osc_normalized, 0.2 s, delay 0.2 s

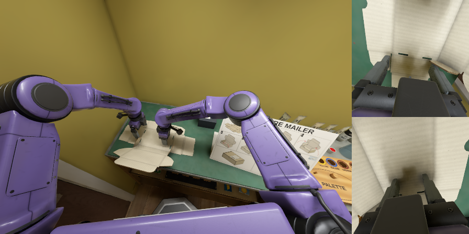R 492 20 874, 0 0 -100, 95 -30 0, 56. L 547 172 909, 0 0 -100, -95 32 0, 94. Base. Head -5 50. Camera 123 -7 1517, 64 -6 -76, -9 -100 0

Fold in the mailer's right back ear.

[0.000, 0.000, 0.006, 0.000, 0.000, 0.000, -0.19, -0.050, -0.019, -0.023, 0.000, 0.000, 0.000, -1.00, 0.000, 0.000, 0.000, 0.000, 0.000]
